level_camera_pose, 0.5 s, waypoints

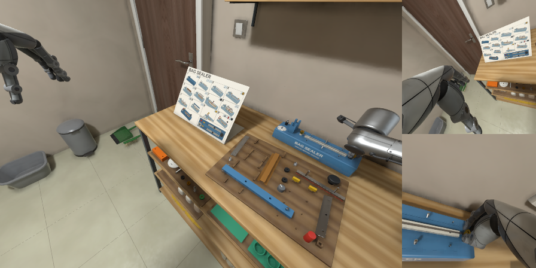R 629 482 440, 3 100 3, 94 -4 34, 9, tips 16 38 135, 25 61 135, 6 64 135, -11 47 60. L -373 154 357, 0 100 0, -6 0 -100, 104, tips 9 10 133, 25 -112 135, 6 -113 135, -11 -113 131. Base. Camera 567, 0 65 76, 100 0 0
R657620360503600503594496534009t500500500i500500500m500500500r500500500 L407538339500600500494500400104t500500500i500500500m500500500r500500500 B500500500

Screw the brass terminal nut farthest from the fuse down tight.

R657621360504600499596496473000t501513496i500498499m500494498r500499500
